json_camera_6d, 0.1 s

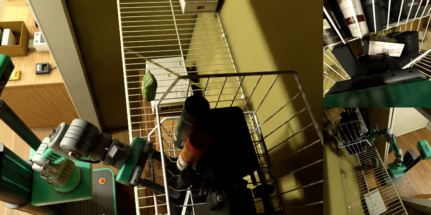R 41 184 663, 90 42 13, -32 83 -46, 58. Camera 2413, 8 -46 -89
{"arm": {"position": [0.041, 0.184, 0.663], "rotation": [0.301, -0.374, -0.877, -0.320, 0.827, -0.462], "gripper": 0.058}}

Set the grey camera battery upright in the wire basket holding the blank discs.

{"arm": {"position": [0.043, 0.188, 0.669], "rotation": [0.303, -0.370, -0.878, -0.321, 0.828, -0.460], "gripper": 0.049}}
